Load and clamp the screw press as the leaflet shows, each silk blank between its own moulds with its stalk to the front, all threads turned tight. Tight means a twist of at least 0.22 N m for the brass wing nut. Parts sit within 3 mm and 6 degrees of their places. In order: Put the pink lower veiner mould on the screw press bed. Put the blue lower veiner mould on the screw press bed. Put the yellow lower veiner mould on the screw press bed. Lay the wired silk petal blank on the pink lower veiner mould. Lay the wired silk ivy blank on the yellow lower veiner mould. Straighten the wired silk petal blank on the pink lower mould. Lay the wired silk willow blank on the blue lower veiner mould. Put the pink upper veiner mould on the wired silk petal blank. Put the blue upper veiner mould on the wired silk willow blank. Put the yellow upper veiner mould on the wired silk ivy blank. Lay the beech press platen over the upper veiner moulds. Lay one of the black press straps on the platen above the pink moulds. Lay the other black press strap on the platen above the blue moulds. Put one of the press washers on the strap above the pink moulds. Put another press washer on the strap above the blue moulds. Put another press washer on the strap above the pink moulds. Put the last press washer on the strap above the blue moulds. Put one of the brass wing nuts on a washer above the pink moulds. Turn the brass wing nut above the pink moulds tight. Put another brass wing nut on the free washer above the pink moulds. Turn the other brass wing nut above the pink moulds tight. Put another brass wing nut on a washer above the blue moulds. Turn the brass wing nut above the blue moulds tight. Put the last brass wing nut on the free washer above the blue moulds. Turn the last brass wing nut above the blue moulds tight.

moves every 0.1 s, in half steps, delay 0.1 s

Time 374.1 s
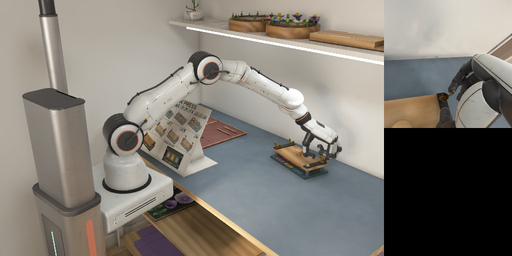C523 R628684599504600499597496476022t524537655i524599658m509561605r486557594l470556585e506576568

R462496495
R463498510
R470500523i500497499
R482500531499500501500i500496499
R495500538
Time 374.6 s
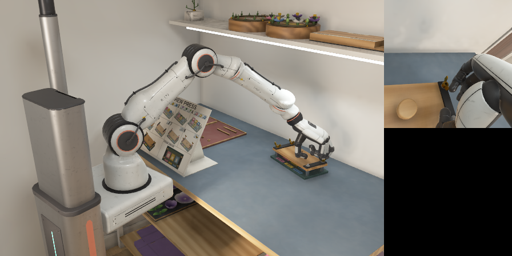C523 R621684602504600499597496476023t524536655i523599657m509561605r486557594l470556585e502571569

R509500536i500496499
R521500530i500497499
R529500519i500498499
R535502505
R533502488
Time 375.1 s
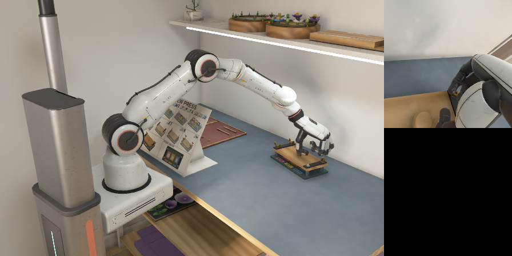C523 R626684608504600499597496475020t524537655i524593655m509561605r486557594l470556585e505577572

R526502475i499503502
R516500465
R505500459i499504502
R491500462i499504502
R475500468i499504501
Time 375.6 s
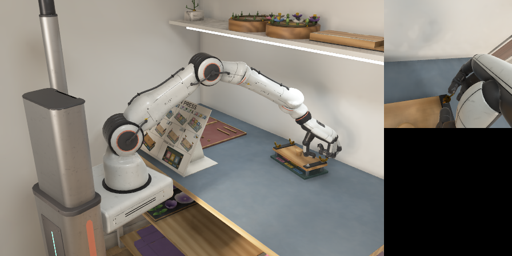C523 R630684602503600499597496476021t524537655i524596656m509561605r486557594l470556585e508579570

R467498479
R463496493
R464498509i500498500
R470500523
R481500532i500496499
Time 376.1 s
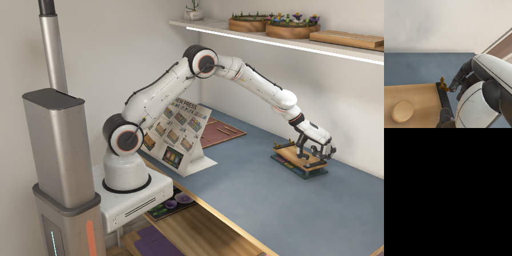C523 R621684600504600499597496476023t524536655i523600658m509561605r486557594l470556585e502571568

R495500538
R509500536i500496499
R521500530i500497499
R529500519
R534502504
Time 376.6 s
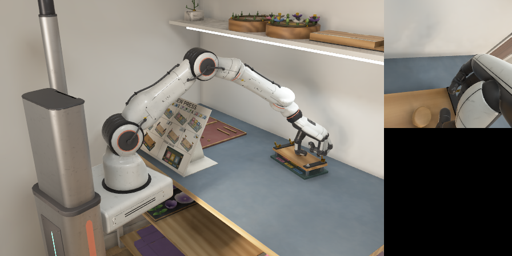C523 R625684608504600499597496475020t524537655i524594655m509561605r486557594l470556585e505577572

R533502488
R529502475i499503502
R516502465
R502500462i499504502
R495498469i499505502
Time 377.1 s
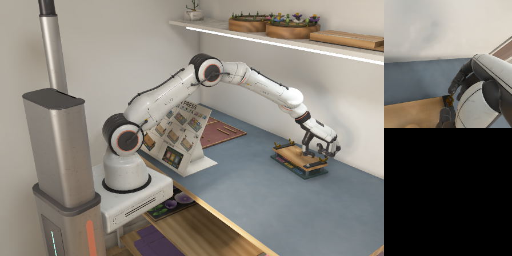C523 R630684604503600499597496476020t524537655i524594656m509561605r486557594l470556585e508580571

R496498482
Ri499503501
hold
Ri499500500
Ri500499500
R496498496i500498499
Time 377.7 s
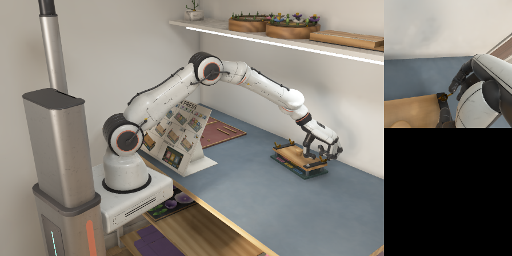C523 R630685600503600499597496476022t524536655i523599658m509561605r486557594l470556585e507578569

R488498490
R476498484i500498499
R469498488i500498499
R465498498
R469498511
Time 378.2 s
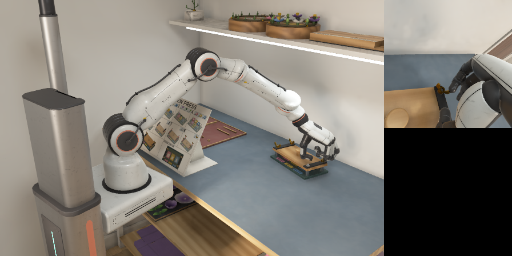C523 R625685598504600499597496476022t524536655i524598657m509561605r486557594l470556585e505574567

R474500519i500497499
R483500517
Ri501495499
Ri501495499
Ri501494499
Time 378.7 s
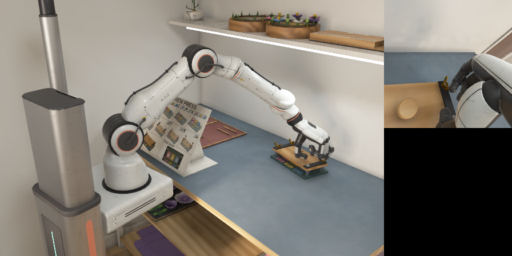C523 R621684600504600499597496475022t524536655i524598657m509561605r486557594l470556585e502572568

hold
hold
R497488503500492500500i501495499
R497478503499484501500
R503478503499470501500i500497499
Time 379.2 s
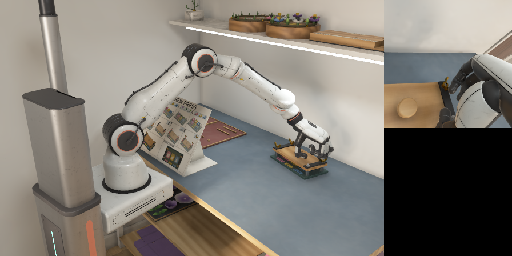C523 R621683601503600499598496479020t524537655i524594656m509561605r486557594l470556585e502571568

R510484502497460500500i499502501
R513488499497456500500i499504501
R510490499500460500500
R510492499500464500500
R508494500500468500500
